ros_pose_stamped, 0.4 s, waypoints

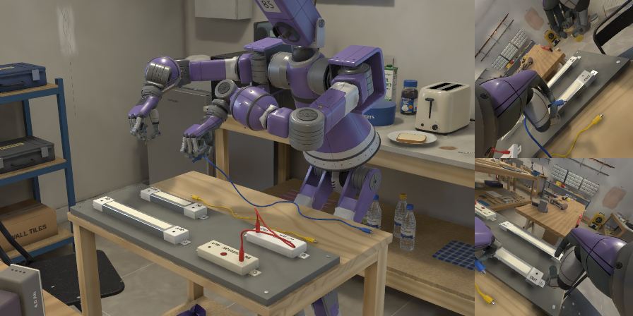R 582 -174 186, 5 24 -97, 97 20 10, 12, tips 17 28 106, 17 66 108, 7 43 74, -10 40 66. L 513 -37 137, 14 12 -98, -98 15 -12, 1, tips 17 -34 106, 19 -56 108, 7 -45 63, -10 -43 55. Base. Camera 1578 1277 689, -65 -70 -31, -73 69 -1
right_pose: {position: {x: 0.5816, y: -0.1740, z: 0.1858}, orientation: {x: -0.622, y: -0.773, z: -0.110, w: 0.057}}
right_gripper: {position: 0.0122}
right_thumb: {thumb_x: 0.0170, thumb_y: 0.0275, thumb_z: 0.1060}
right_index: {index_x: 0.0173, index_y: 0.0663, index_z: 0.1077}
right_middle: {middle_x: 0.0066, middle_y: 0.0433, middle_z: 0.0743}
right_ring: {ring_x: -0.0098, ring_y: 0.0404, ring_z: 0.0661}
left_pose: {position: {x: 0.5128, y: -0.0373, z: 0.1368}, orientation: {x: -0.651, y: 0.753, z: -0.001, w: 0.094}}
left_gripper: {position: 0.0008}
left_thumb: {thumb_x: 0.0171, thumb_y: -0.0344, thumb_z: 0.1063}
left_index: {index_x: 0.0186, index_y: -0.0555, index_z: 0.1084}
left_middle: {middle_x: 0.0067, middle_y: -0.0449, middle_z: 0.0627}
left_ring: {ring_x: -0.0103, ring_y: -0.0430, ring_z: 0.0552}
base: {forward: 0.0000, left: 0.0000, turn_left: 0.000}

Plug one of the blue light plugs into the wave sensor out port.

right_pose: {position: {x: 0.5817, y: -0.1741, z: 0.1858}, orientation: {x: -0.623, y: -0.772, z: -0.110, w: 0.056}}
right_gripper: {position: 0.0125}
right_thumb: {thumb_x: 0.0170, thumb_y: 0.0274, thumb_z: 0.1060}
right_index: {index_x: 0.0173, index_y: 0.0662, index_z: 0.1076}
right_middle: {middle_x: 0.0066, middle_y: 0.0433, middle_z: 0.0745}
right_ring: {ring_x: -0.0098, ring_y: 0.0404, ring_z: 0.0662}
left_pose: {position: {x: 0.5680, y: 0.0424, z: 0.1587}, orientation: {x: -0.610, y: 0.765, z: 0.072, w: 0.194}}
left_gripper: {position: 0.0000}
left_thumb: {thumb_x: 0.0178, thumb_y: -0.0394, thumb_z: 0.1038}
left_index: {index_x: 0.0201, index_y: -0.0490, index_z: 0.1039}
left_middle: {middle_x: 0.0067, middle_y: -0.0449, middle_z: 0.0626}
left_ring: {ring_x: -0.0104, ring_y: -0.0430, ring_z: 0.0551}
base: {forward: 0.0000, left: -0.0001, turn_left: 0.000}
